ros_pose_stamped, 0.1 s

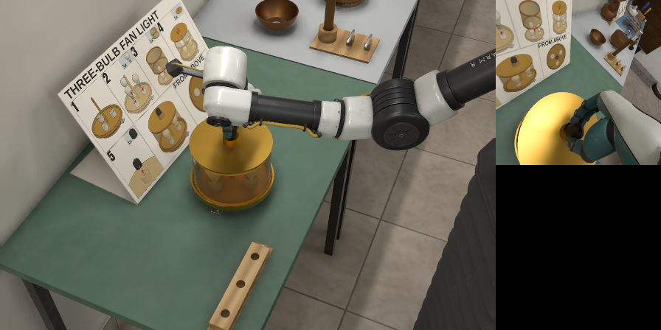R 555 -344 185, 6 17 -98, -26 -95 -18, 19, tips 13 27 124, 23 61 125, 7 63 125, -10 43 56, -22 42 51. Base. Camera 510 588 1115, 1 -66 -75, -100 0 -1
pose: {position: {x: 0.5548, y: -0.3440, z: 0.1853}, orientation: {x: -0.987, y: 0.132, z: -0.017, w: 0.086}}
gripper: {position: 0.0192}
thumb: {thumb_x: 0.0132, thumb_y: 0.0274, thumb_z: 0.1242}
index: {index_x: 0.0234, index_y: 0.0606, index_z: 0.1247}
middle: {middle_x: 0.0070, middle_y: 0.0625, middle_z: 0.1249}
ring: {ring_x: -0.0100, ring_y: 0.0427, ring_z: 0.0559}
little: {little_x: -0.0218, little_y: 0.0416, little_z: 0.0511}
base: {forward: 0.0000, left: 0.0000, turn_left: 0.000}

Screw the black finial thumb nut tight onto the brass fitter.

pose: {position: {x: 0.5537, y: -0.3444, z: 0.1863}, orientation: {x: -0.944, y: 0.318, z: -0.029, w: 0.081}}
gripper: {position: 0.0042}
thumb: {thumb_x: 0.0178, thumb_y: 0.0545, thumb_z: 0.1143}
index: {index_x: 0.0218, index_y: 0.0506, index_z: 0.1216}
middle: {middle_x: 0.0059, middle_y: 0.0485, middle_z: 0.1190}
ring: {ring_x: -0.0101, ring_y: 0.0430, ring_z: 0.0557}
little: {little_x: -0.0214, little_y: 0.0415, little_z: 0.0514}
base: {forward: 0.0001, left: 0.0000, turn_left: 0.000}
